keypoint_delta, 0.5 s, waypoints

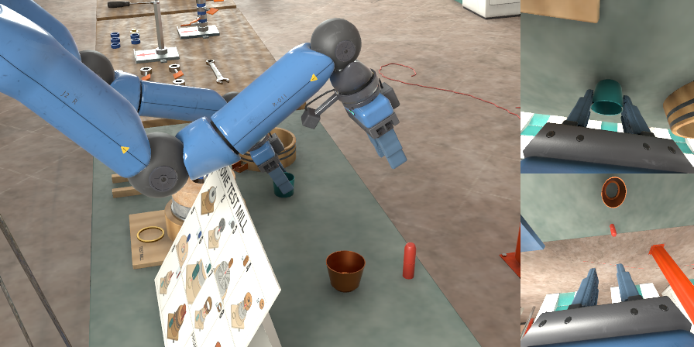R 197 509 1004, 43 89 13, -29 0 96, 35. L 26 773 1397, 48 88 7, -14 -1 99, 50. Base. Camera 805, -2 47 88, 100 4 0

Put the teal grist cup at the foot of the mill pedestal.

R502499500498502500498501500 L490475501501501494499499502 B500500500
